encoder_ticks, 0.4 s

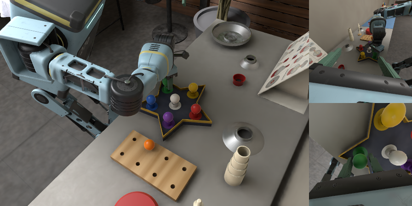R joints 108 21 -94 105 -101 85 -134, 443 -40 65, 1 0 -100, 62 -78 0, 48. L joints 79 41 -19 94 114 -83 116, 541 197 329, 8 -93 -35, -95 4 -32, 110. Torso joints 391. Base. Camera 603 -795 838, -19 62 -76, 98 20 -8
3282,2284,975,3239,899,3011,526,48,2946,2517,1827,3120,3340,1103,3369,110,391,0,0,2048

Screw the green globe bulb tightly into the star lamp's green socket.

3284,2283,972,3235,902,3010,591,29,2945,2517,1826,3120,3340,1103,3368,110,392,0,0,2048
